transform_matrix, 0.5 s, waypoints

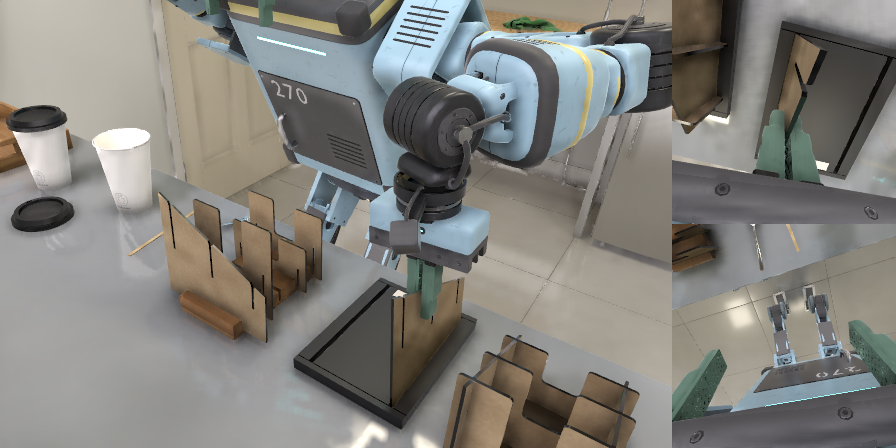R 298 24 331, 0 0 -100, 0 -100 0, 110. L 459 485 111, 0 8 -100, 7 -99 -8, 2. Base. Camera 879 696 497, -66 -53 -53, -64 77 3
right matrix: 1.000 0.001 0.001 0.298 0.001 -1.000 0.001 0.024 0.001 -0.001 -1.000 0.331; gripper: 0.110
left matrix: 0.997 0.074 -0.005 0.459 0.074 -0.994 0.077 0.485 0.001 -0.077 -0.997 0.111; gripper: 0.002
base: 0.000 0.000 0.000

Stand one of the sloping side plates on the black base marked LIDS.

left matrix: 0.997 0.073 -0.004 0.459 0.073 -0.994 0.077 0.484 0.001 -0.078 -0.997 0.110; gripper: 0.016
